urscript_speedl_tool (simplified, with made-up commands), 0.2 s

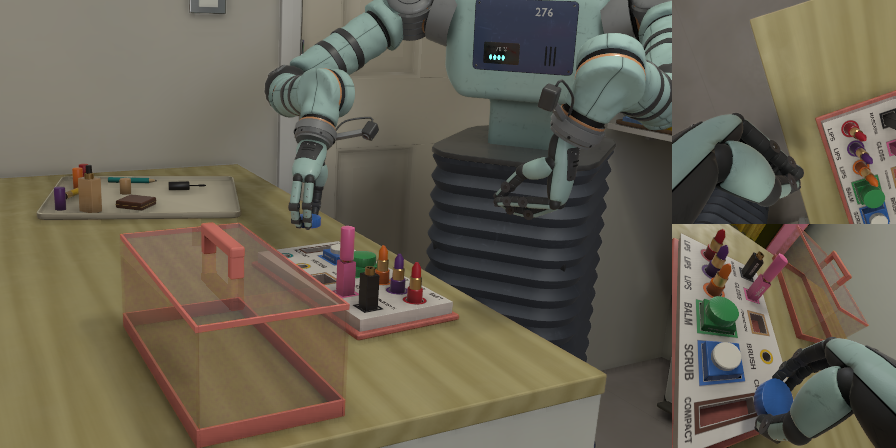R -30 320 1171, 0 100 0, -32 0 -95, 32, tips 12 16 104, 20 61 105, 5 61 105. L 221 240 994, -75 47 46, -40 -88 24, 0, tips 10 -34 103, 18 -38 104, 3 -42 105. Base. Camera 1195, 1 27 96, 100 -4 0

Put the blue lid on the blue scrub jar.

right: speedl(in_tool([0.183, 0.067, 0.017, 0.00, -0.02, -0.58]), a=5)
right: rq_move(199)
right: set_thumb([0.000, 0.000, 0.000])
right: set_index([0.000, 0.000, 0.000])
right: set_middle([0.000, 0.000, 0.000])
left: speedl(in_tool([0.000, -0.001, -0.001, 0.00, 0.00, 0.00]), a=5)
left: rq_move(255)
left: set_thumb([0.000, 0.000, 0.000])
left: set_index([0.000, 0.000, 0.000])
left: set_middle([0.000, 0.000, 0.000])
set_base([0.000, 0.000, 0.00])
